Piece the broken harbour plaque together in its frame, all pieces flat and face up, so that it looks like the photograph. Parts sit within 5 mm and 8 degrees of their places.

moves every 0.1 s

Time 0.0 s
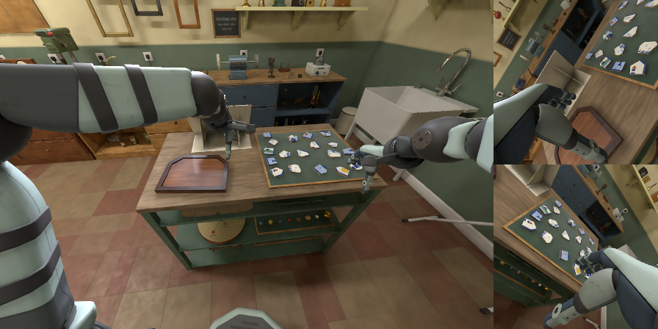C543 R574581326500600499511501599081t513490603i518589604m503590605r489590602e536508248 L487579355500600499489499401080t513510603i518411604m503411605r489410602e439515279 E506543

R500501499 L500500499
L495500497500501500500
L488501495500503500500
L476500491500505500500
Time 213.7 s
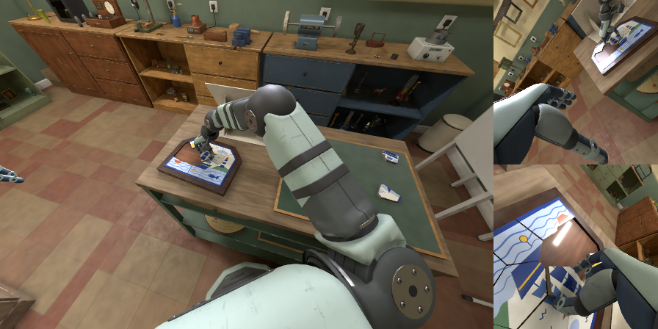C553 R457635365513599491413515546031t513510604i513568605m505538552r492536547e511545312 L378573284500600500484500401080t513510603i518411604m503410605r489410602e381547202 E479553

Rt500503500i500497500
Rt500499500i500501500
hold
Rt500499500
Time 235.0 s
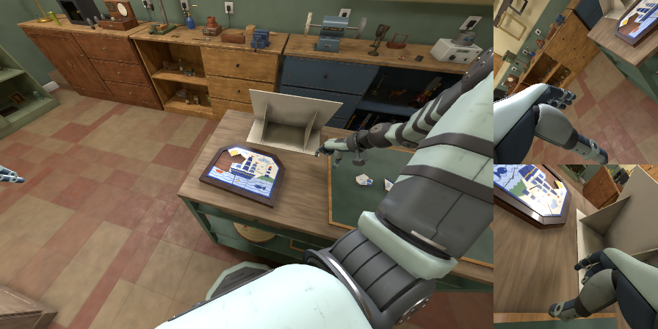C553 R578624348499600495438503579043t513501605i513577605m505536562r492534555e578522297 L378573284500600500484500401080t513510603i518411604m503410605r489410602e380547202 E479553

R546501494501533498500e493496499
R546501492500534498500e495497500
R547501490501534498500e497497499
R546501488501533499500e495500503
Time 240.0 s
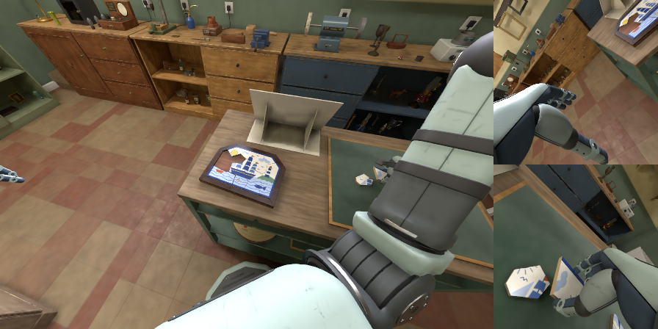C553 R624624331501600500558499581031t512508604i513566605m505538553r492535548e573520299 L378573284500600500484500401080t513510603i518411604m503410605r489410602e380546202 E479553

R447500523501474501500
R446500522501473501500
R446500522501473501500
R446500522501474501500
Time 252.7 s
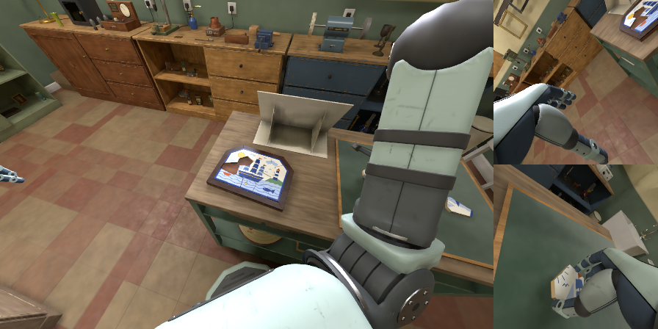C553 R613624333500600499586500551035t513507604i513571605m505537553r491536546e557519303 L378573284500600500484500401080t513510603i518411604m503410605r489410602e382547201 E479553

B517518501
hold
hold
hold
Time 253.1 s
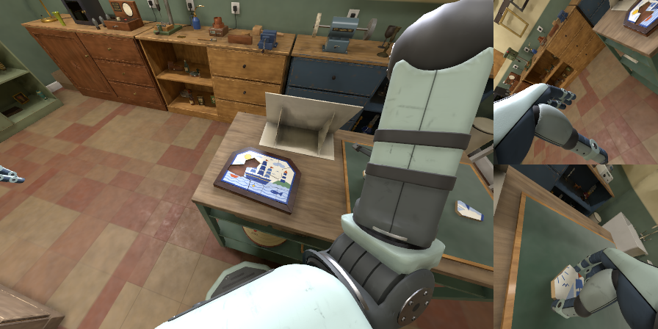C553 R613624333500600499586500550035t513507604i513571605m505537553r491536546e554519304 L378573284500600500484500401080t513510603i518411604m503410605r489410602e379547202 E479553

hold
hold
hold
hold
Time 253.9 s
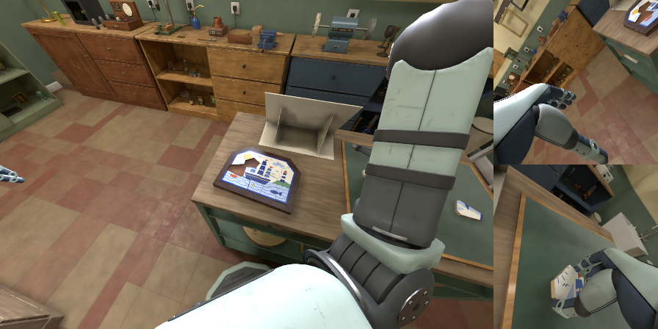C553 R613623333500600499586500551035t513507604i513571605m505537553r491536546e555519304 L378573284500600500484500401080t513510603i518411604m503410605r489410602e380547201 E478553

E474500
E442500
E412500
E396500
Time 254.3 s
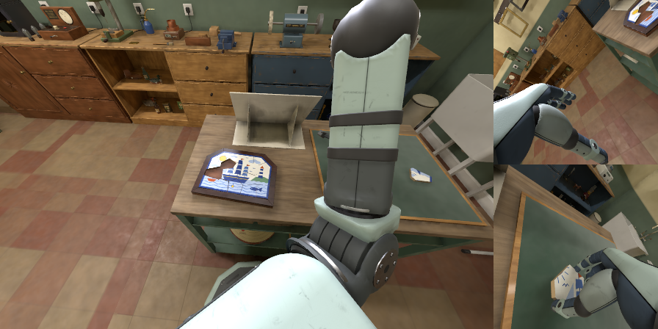C553 R584623359501600499571500571035t513507604i513571605m505537553r491536546e535519316 L368573251500600500510500400080t513510603i518411604m503410605r489410602e392547172 E464553

E401500
E424500
hold
hold
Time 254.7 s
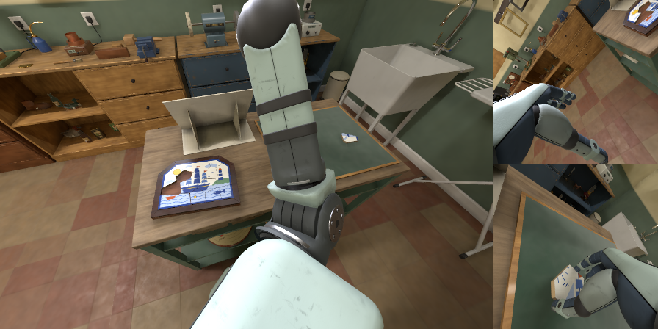C553 R540624379501600500545500589035t513507604i513571605m505537553r491536546e507519322 L369573210500600500540500408080t513510603i518411604m503410605r489410602e415547142 E446553

hold
hold
hold
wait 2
R493500499
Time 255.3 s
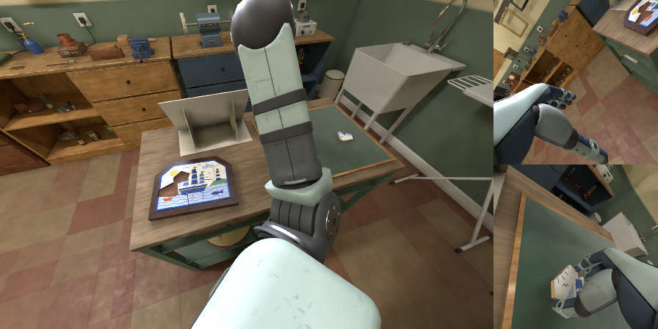C553 R538623379501600500544500590035t513507604i513571605m505537553r491536546e506519323 L369573208500600500541500409080t513510603i518411604m503410605r489410602e416547141 E445553

R483500498501500500500
R471500495
R459500493501500499500
R448500490502500499500
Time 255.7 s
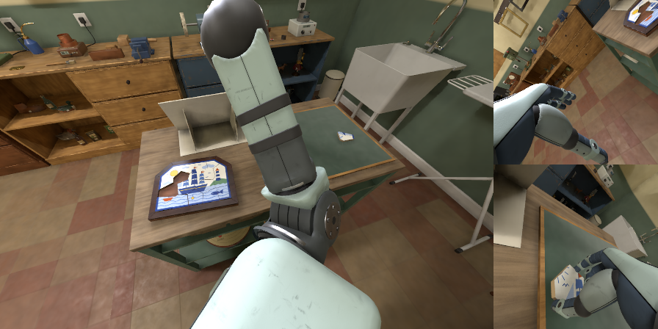C553 R523623377501600501544498590035t513507604i513571605m505537553r491536546e496519317 L369573208500600500541500409080t513510603i518411604m503410605r489410602e416547141 E445553

R441500486502501499500
R438500481502501499500
R439500477503500499500
R440501474e480501465
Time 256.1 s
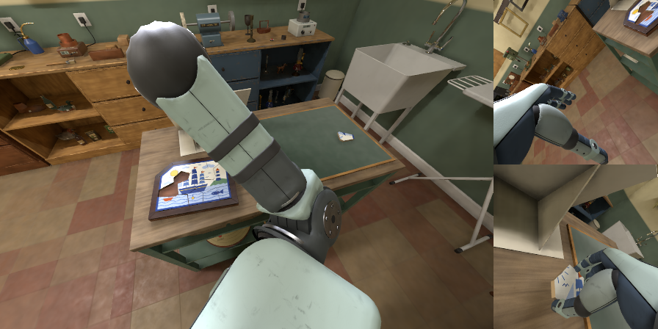C553 R499623370503600505544494589035t513507604i513571605m505537553r491536546e478523301 L369573208500600500541500409080t513510603i518411604m503410605r489410602e416547141 E445553

R441501472502500499500e496495478
R442500472502500499500e501494487
R443500470502500500500e500498494
R442500468502500500500e497503499
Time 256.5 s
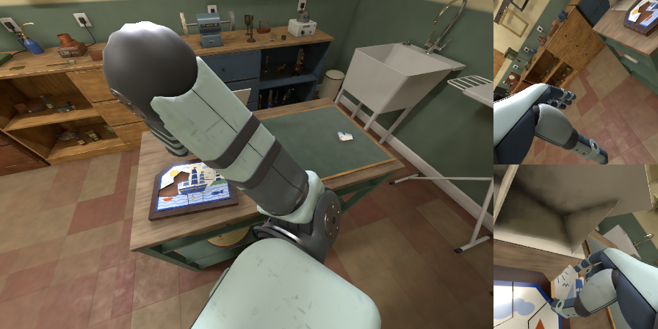C553 R473624358505600508544491589035t513507604i513571605m505537553r491536546e477521294 L369573208500600500541500409080t513510603i518411604m503410605r489410602e416547141 E445553

R443500467502500499500e492509502
R444501467502500499500e487515503
R446502467502500500500e482521503
R453505470502501500500e479525502
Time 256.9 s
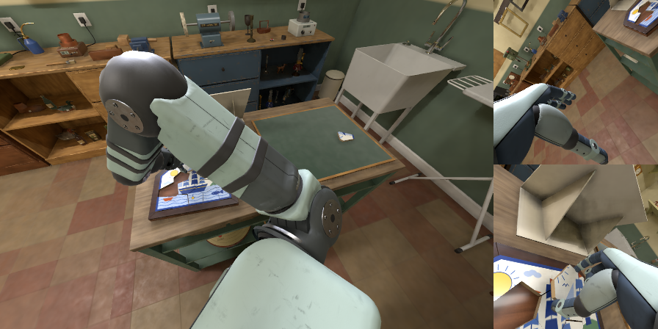C553 R445624342506599512545487589035t513507604i513571605m505537553r491536546e472527295 L369573208500600500541500409080t513510603i518411604m503410605r489410602e416547141 E445553

R463509476502501499500e479528500
R477513485e484523498
R489513493e490515498
R497508498
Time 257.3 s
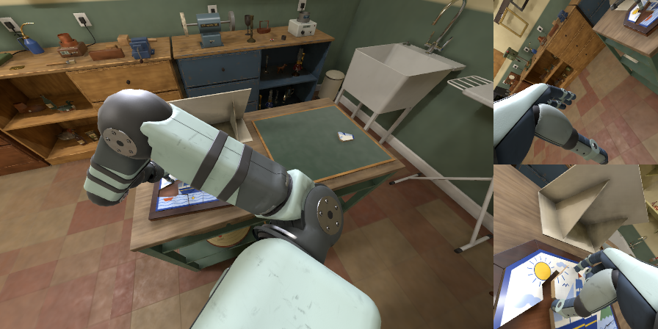C553 R436628336507599513545485588035t513507604i513571605m505537553r491536546e465537295 L369573208500600500541500409080t513510603i518411604m503410605r489410602e417547141 E445553

hold
hold
R501501500
hold
R501503502501499499500
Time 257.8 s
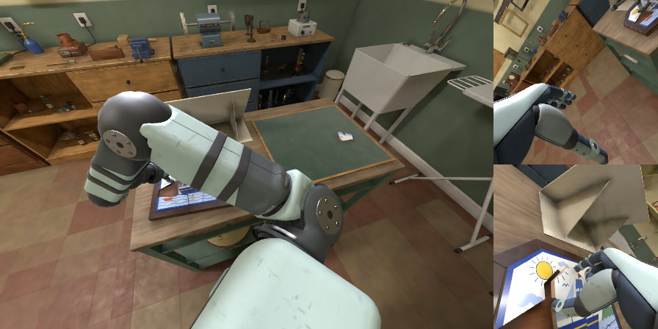C553 R436629336507599513545485588035t513507604i513571605m505537553r491536546e464538294 L369573208500600500541500409080t513510603i518411604m503410605r489410602e416547141 E445553

R501505503502498498500
R501507502
R501507501
R501507500
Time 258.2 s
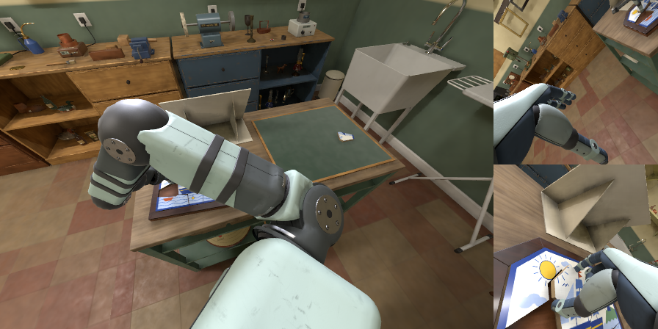C553 R436632337508599515543483589035t513507604i513571605m505537553r491536546e463540294 L369573208500600500541500409080t513510603i518411604m503410605r489410602e416547141 E445553

R501507500
R501507500
R502506500
R502504500
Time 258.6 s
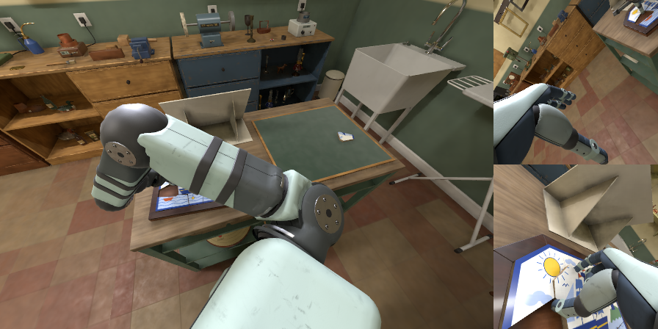C553 R436634337508599515543483589035t513507604i513571605m505537553r491536546e462542294 L369573208500600500541500409080t513510603i518411604m503410605r489410602e416547141 E445553

hold
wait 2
R500500499
hold
hold
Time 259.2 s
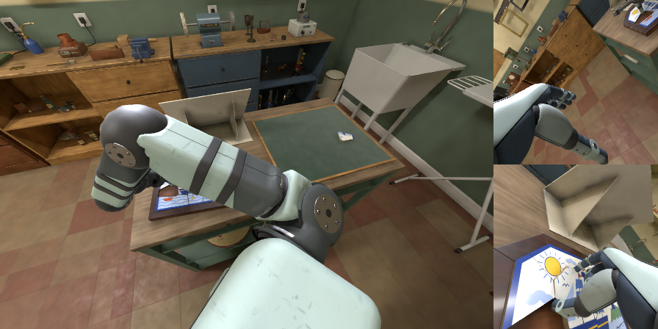C553 R435634337508599515543483589035t513507604i513571605m505537553r491536546e461542294 L369573208500600500541500409080t513510603i518411604m503410605r489410602e416547141 E445553

Rt502512499i500488499
hold
hold
R501501499t500506500i500494500
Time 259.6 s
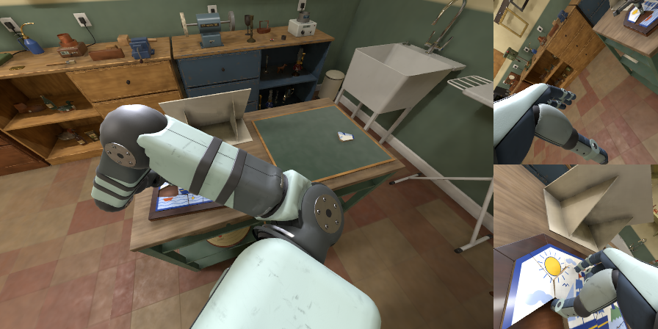C553 R435634337508599515543483589035t514507604i512571605m505537553r491536546e461542294 L369573208500600500541500409080t513510603i518411604m503410605r489410602e416547141 E445553

Rt499500500i501500500
Rt500499500i501500500
Rt500499500i501500500
Rt500499500i500501500
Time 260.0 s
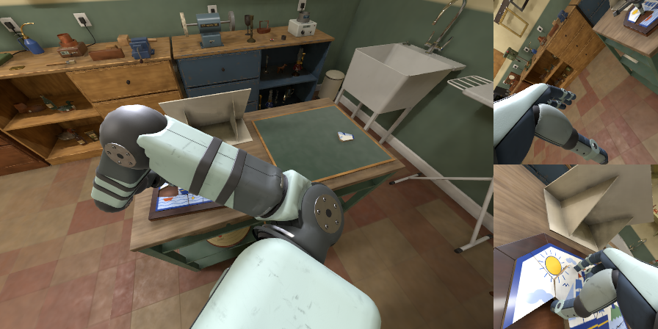C553 R435634336508599515543483589037t513505604i513573605m505537553r491536546e461542294 L369573208500600500541500409080t513510603i518411604m503410605r489410602e416547141 E445553

Rt500499500
Rt500496500i500504500
Rm500500502r500499502
Rm500500505r500499504
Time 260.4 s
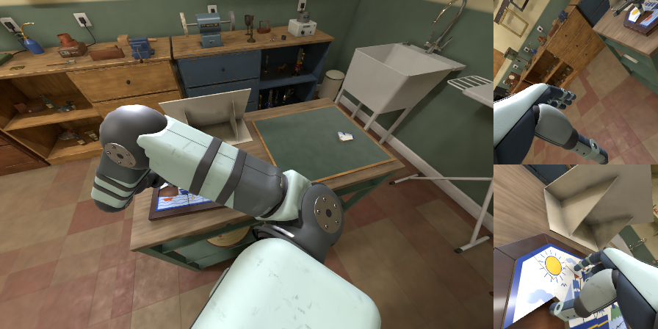C553 R435634336508599515543483589043t513502604i513576605m505537554r491535547e461542294 L369573208500600500541500409080t513510603i518411604m503410605r489410602e416547141 E445553

Rt500499500r500499504
Rm500500505r501499505
Rm500500504r501499505
Rm500499504
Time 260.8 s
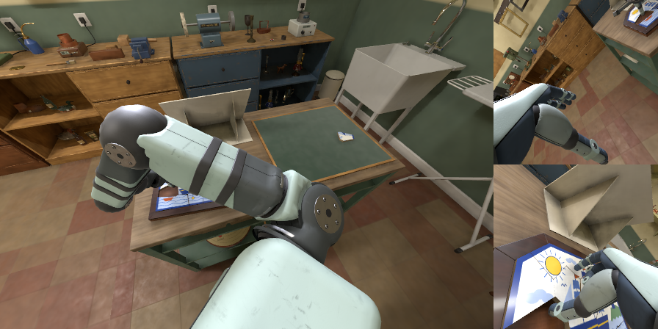C553 R435634336508599515543483589043t513501604i513577605m505537560r492534554e461542294 L369573208500600500541500409080t513510603i518411604m503410605r489410602e416547141 E445553

hold
Rt499501500r500500501
R501496501499500500500
R502488502498500501500
R509481505498501502500
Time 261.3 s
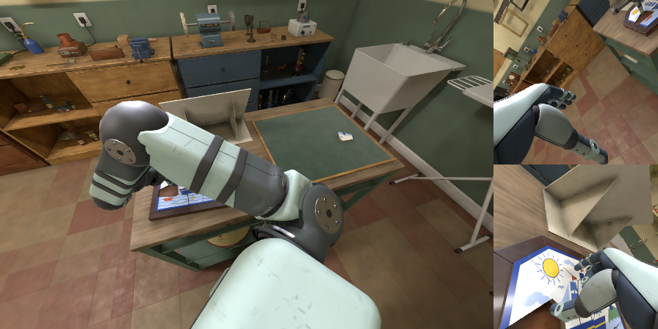C553 R436632337508599513543484589042t512502604i513577605m505536562r492534555e463540295 L369573208500600500541500409080t513510603i518411604m503410605r489410602e417547141 E445553

R521477511497504502500
R536480519497507503500t500499500i500501500
R550490526498510503500
R558497530499512502500i500501500
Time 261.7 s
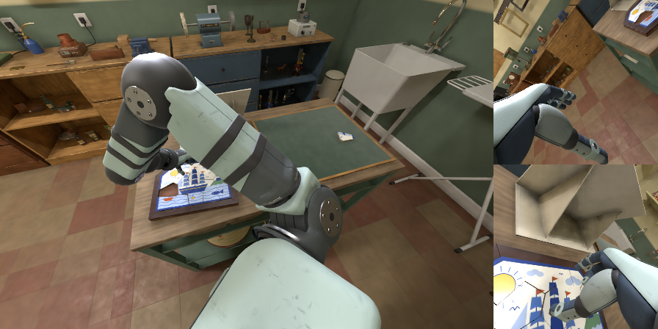C553 R450624344505599510552489584043t512501604i513577605m505536562r492534555e474529304 L369573208500600500541500409080t513510603i518411604m503410605r489410602e416547141 E445553

R561500531499512501500i500501500
R561501531499512501500t500499500i500501500
R561502530500512502500
R560502530500512502500t500499500i500501500
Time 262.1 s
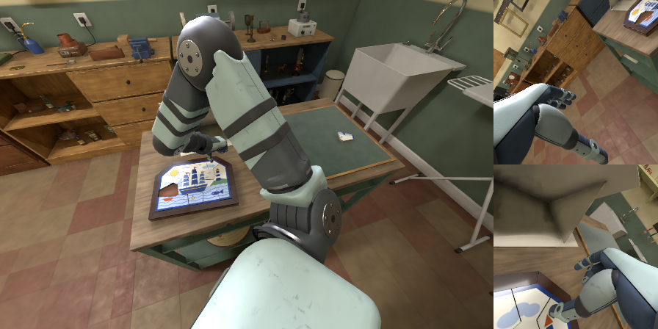C553 R476624358504600508567492573044t512500604i513578605m505536562r492534555e489524318 L369573208500600500541500409080t513510603i518411604m503410605r489410602e416547141 E445553

R561501529500513501500
R561501528499513501500t500499500i500501500
R561501528499512501500i500501500
R562502527500512501500t500498500i500501500
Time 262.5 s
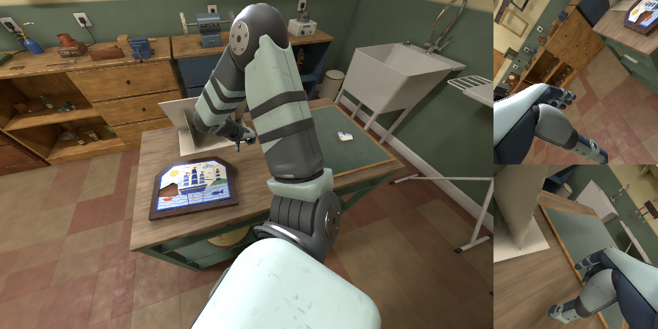C553 R499624369503600506579494561046t512499604i513579605m505536562r492534555e507523328 L369573208500600500541500409080t513510603i518411604m503410605r489410602e416547141 E445553

R562502526500513501500i500501500
R562501525499513501500i500501500
R563501524500512501500
R563501523500512501500t500499500i500501500e538508508
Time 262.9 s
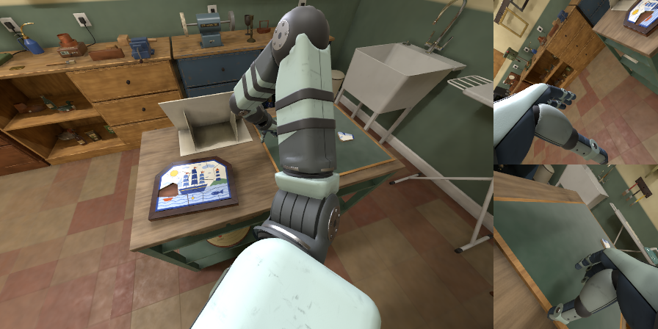C553 R526624380502600504589496545048t512498604i512581605m505536562r492534555e524525333 L369573208500600500541500409080t513510603i518411604m503410605r489410602e416547141 E445553

R563501522499512501500
R564502520499513501500t500499500i500501500
R565502518500513501500i500501500e517510505
R565501516500512500500t500499500i500502500e513511506
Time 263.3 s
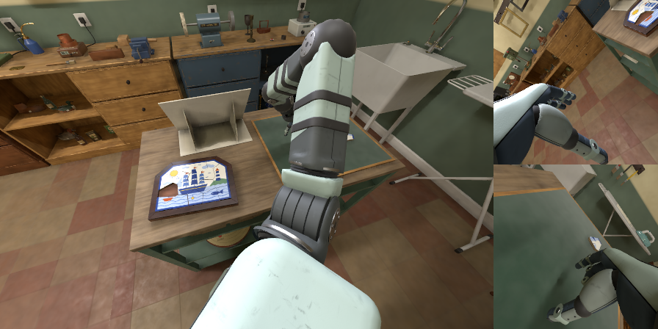C553 R558624390501600503597498524050t512497604i512582605m505536562r492534555e537529335 L369573208500600500541500409080t513510603i518411604m503410605r489410602e416547141 E445553

R565500514499512500500i500501500e509513508
R566501512499512501500t500498500i500501500e511518510
R567501510500512501500
R567502506500512500500t500498500i500502500
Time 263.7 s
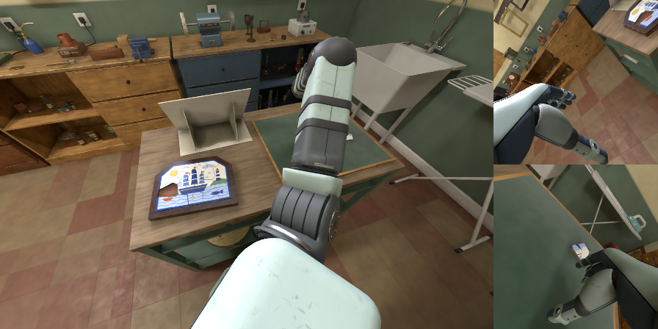C553 R587624396500600501600500506053t512495604i512584605m505536562r492534555e543537339 L369573208500600500541500409080t513510603i518411604m503410605r489410602e416547141 E445553

R567502502499512500500
R562504499499511500500
R553507498500509500500t501499500
R539510498501507500500
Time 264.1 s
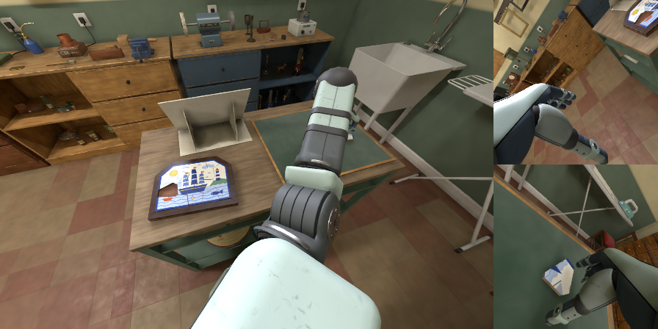C553 R613625396500600499599500490055t512493604i512585605m505536562r492534555e552552343 L369573208500600500541500409080t513510603i518411604m503410605r489410602e416546141 E445553

R523514499500504500500
R510512499500502500500
R503506499
hold
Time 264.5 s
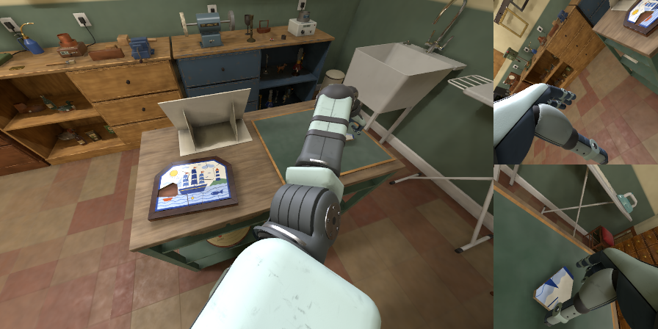C553 R620629395499600499599500485056t513493604i512585605m505536562r492534555e555560344 L369573208500600500541500409080t513510603i518411604m503410605r489410602e416546141 E445553

hold
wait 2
R499501500
R498501500
hold
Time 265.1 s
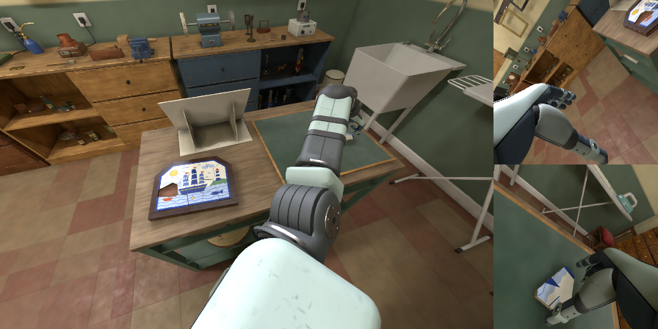C553 R619629396500600500599500486056t513493604i512585605m505536562r492534555e555560344 L369573208500600500541500409080t513510603i518411604m503410605r489410602e416546141 E445553

hold
hold
R501505498500500499500
R502509498500500498500
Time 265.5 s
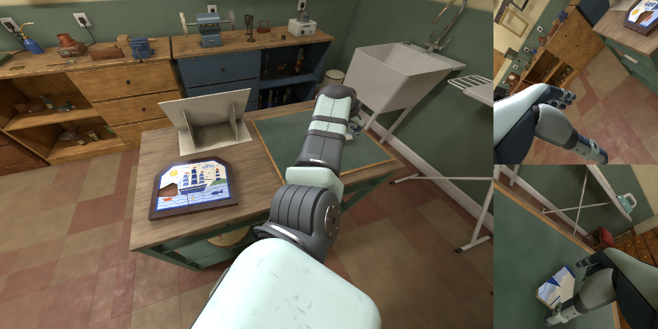C553 R619631395501600499599499486056t513493604i512585605m505536562r492534555e555560344 L369573208500600500541500409080t513510603i518411604m503410605r489410602e416546141 E445553

R502511498
R501510499t500502500i501499500
R501508499
R500506500t500501500
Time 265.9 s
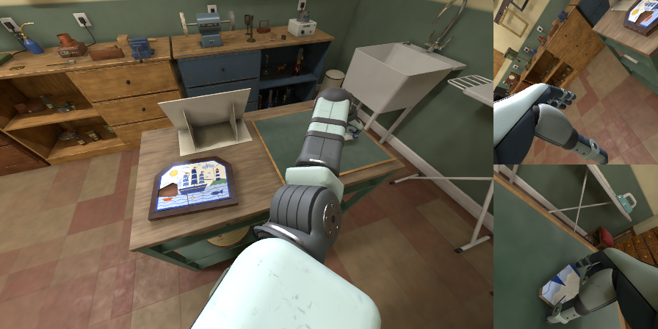C553 R620634395501600500599498486053t513495604i513584605m505536562r492534555e555563344 L369573208500600500541500409080t513510603i518411604m503410605r489410602e416546141 E445553

hold
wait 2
Rt499504500i499495500
Rt499506500i499493500
Rt500505500
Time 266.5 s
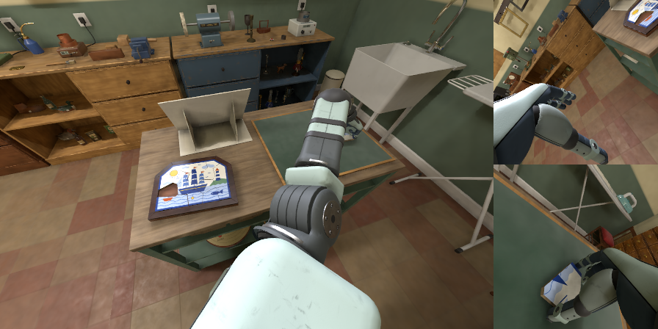C553 R620635395501600500599499486048t512498604i513580605m505536562r492534555e555563344 L369573208500600500541500409080t513510603i518411604m503410605r489410602e416546141 E445553

Rt500505500i500495500
Rt500502501i500497501
Rt500507501i500493501m500500499r500500499
Rt501511501i501488501m500500497r500500497
Rt501513500i501487500
Rm500500497
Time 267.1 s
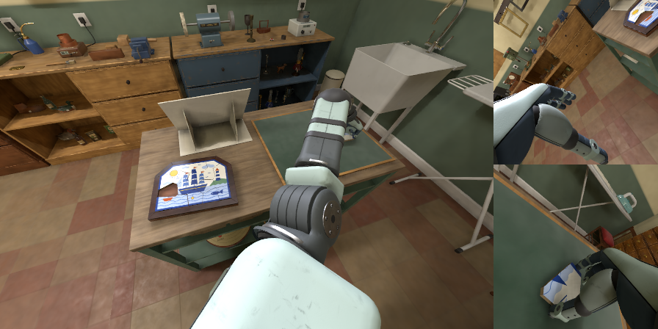C553 R620635395501600500599499486044t513500605i512577606m505536560r492534553e555563344 L369573208500600500541500409080t513510603i518411604m503410605r489410602e416546141 E445553

Rt500512500m500500497r500500498
Rt500512501r500500498
Rm500500497r500500498
hold
R500496499m500500498r500500498
R500488499501499500500
